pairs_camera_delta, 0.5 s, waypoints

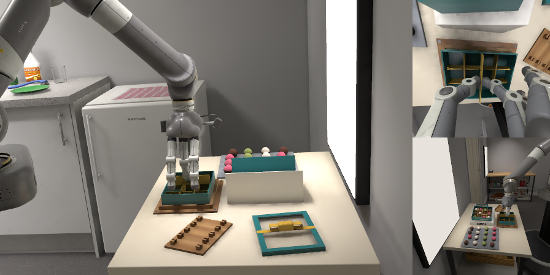R -50 100 1264, 7 98 16, -12 17 -98, 0, tips 0 -12 176, 30 95 176, 0 9 178, -30 95 176. Base. Camera 515, -9 -96 -28

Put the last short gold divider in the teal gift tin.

position x=+1 y=+12 z=+4 rotation rx=+0.1 ry=+0.0 rz=+0.0 thumb thumb_x=+0 thumb_y=+6 thumb_z=-3 index index_x=+0 index_y=+0 index_z=+0 middle middle_x=+0 middle_y=-10 middle_z=-4 ring ring_x=+0 ring_y=+1 ring_z=-1 | base forward=+0 left=+0 turn_left=+0.0
